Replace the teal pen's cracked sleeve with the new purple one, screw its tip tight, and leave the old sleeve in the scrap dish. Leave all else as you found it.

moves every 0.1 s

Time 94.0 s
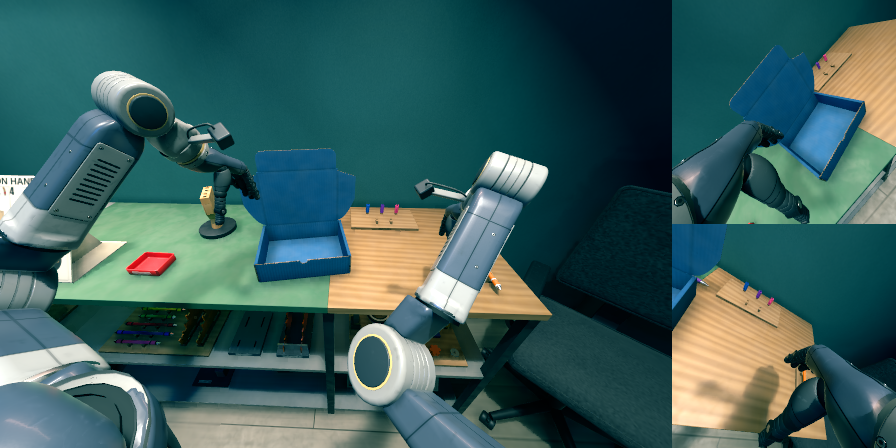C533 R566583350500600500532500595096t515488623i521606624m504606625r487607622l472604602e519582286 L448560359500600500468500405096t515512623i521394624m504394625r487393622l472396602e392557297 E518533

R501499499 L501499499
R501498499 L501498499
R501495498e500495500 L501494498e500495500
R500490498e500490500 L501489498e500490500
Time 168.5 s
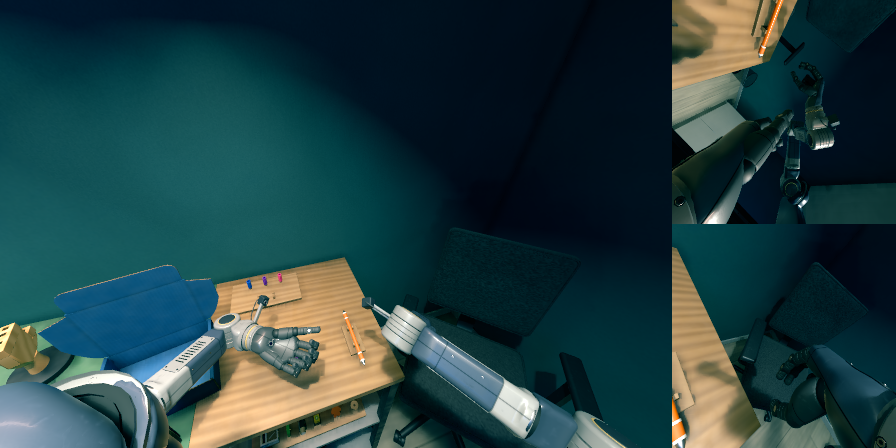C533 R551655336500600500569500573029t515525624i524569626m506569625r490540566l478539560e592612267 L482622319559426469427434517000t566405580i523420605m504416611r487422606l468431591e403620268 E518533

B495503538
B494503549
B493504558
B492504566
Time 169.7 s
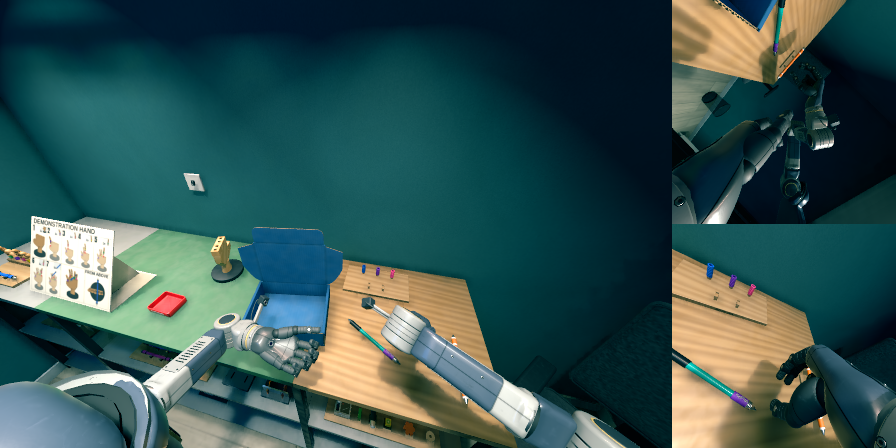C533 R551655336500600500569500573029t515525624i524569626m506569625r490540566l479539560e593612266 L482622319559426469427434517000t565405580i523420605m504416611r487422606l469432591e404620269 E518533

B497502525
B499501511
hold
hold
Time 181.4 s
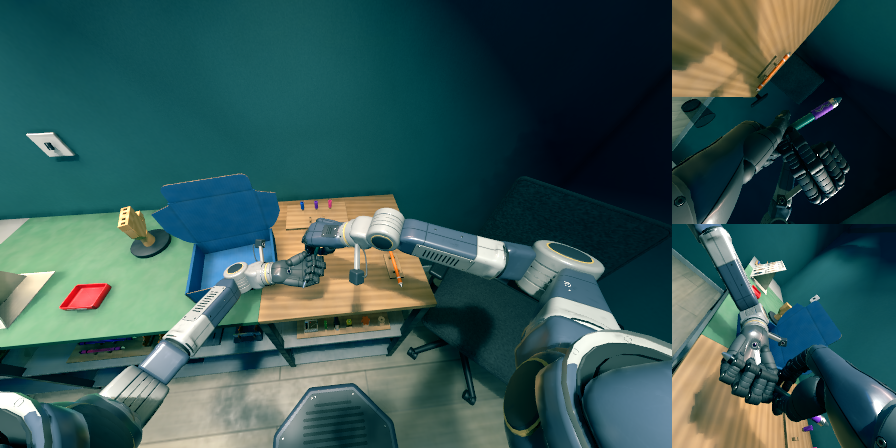C548 R488627340479593529406473520007t516534624i524556626m507556625r490543556l478542551e597588298 L490620331567426494426434487000t560402579i523450571m505450573r488452569l471454564e410623257 E495548

Lt495498499r500500499
Lt496498499i500500497m500500497r500500498l500500499
R500499499 Lr500500498
Lt498499500i500500498m500500497r500500498l500500499
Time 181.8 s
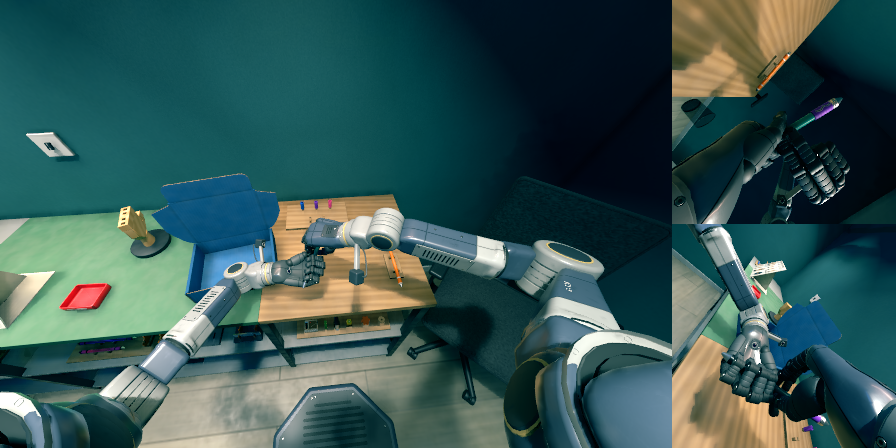C548 R487627340479593529406473520007t516534624i524556626m507556625r490543556l478542551e597588298 L490620331567426494426434487000t555400578i523449569m505451570r488453567l471454563e410623257 E495548

R500499499 Li500500498m500500497r500500498l500500499
Lt499500500i500500498r500500498
R500499499 Li500500498m500500497r500500498l500500499
Li500500498r500500498
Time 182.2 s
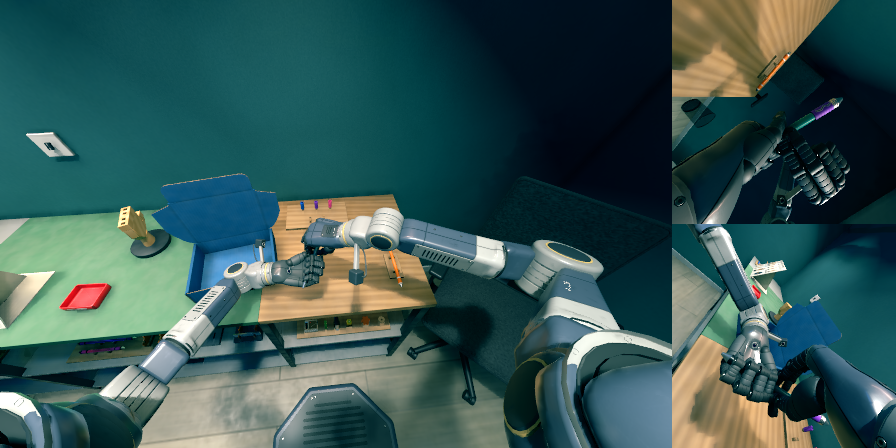C548 R487627340479593529406473520007t516534624i524556626m507556626r490543556l478542551e597588298 L490620331567426494426434487000t554400578i523449567m505451568r488453566l471454562e410623257 E495548

R500499499 Li500500498m500500497r500500498l500500499
Li500500498r500500498
Li500500498m500500497l500500499
R500500499t499511497 Lr500500498
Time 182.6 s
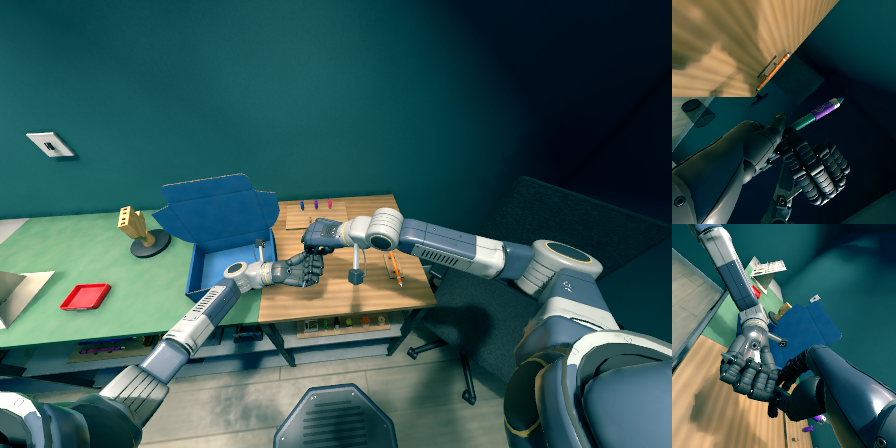C548 R487627340479593529406473520007t516535624i524557626m507557626r490543556l478542551e597588298 L490620331567426494426434487000t554400578i523448566m505452566r488454564l471454561e410623257 E495548

Li500500498m500500497l500500499
R500499498 Lr500500498
L500499498i500500498m500500498
R500499499 Lm500500498r500500498l500500499
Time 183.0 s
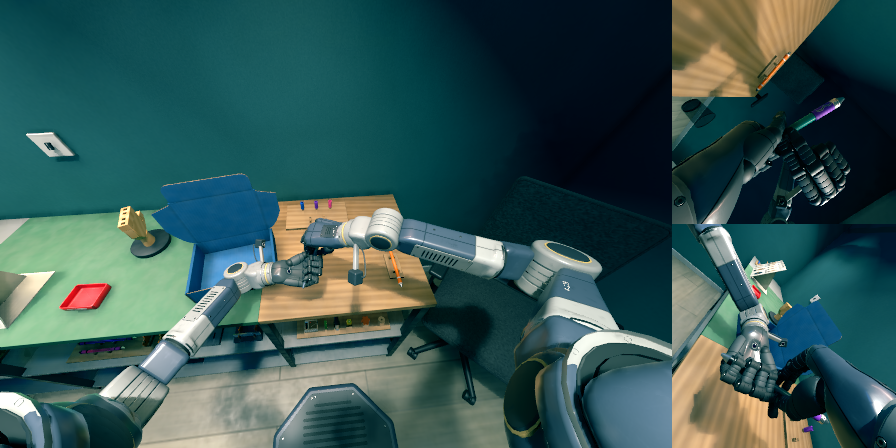C548 R487627340479593529406473520007t516535624i524557626m507557626r490543556l478542551e597588298 L490620331567426494426434487000t554400578i523449565m505453563r488454563l471454561e410623257 E495548

Lm500499498
Li500500498m500499498r500500498
R500500499 Lm500499498l500500499
Lm500499498r500500498
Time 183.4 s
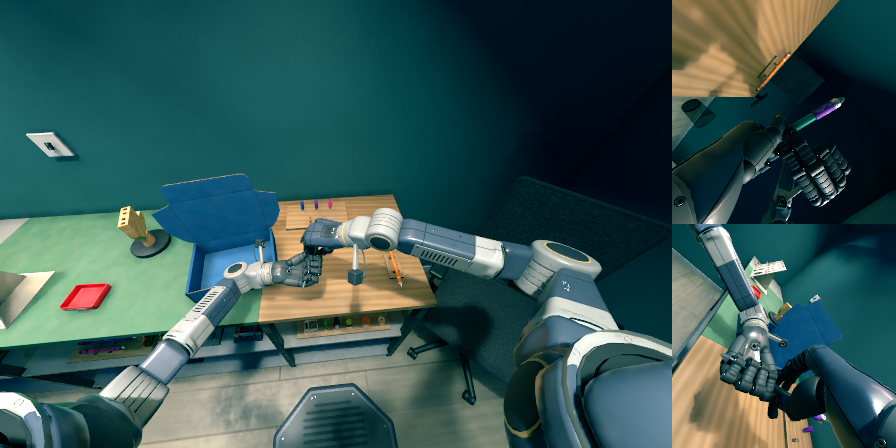C548 R487627340479593529406473520007t516535624i524557626m507557626r490543556l478542551e597588298 L490620331567426494426434487000t554400578i523449564m505453561r488455562l471455560e410623257 E495548

Lm500499498
R500499499 Li500500498m500499498r500500498l500500499
Lm500499498
Lm500499498r500500498
R500500499 Lm500499498
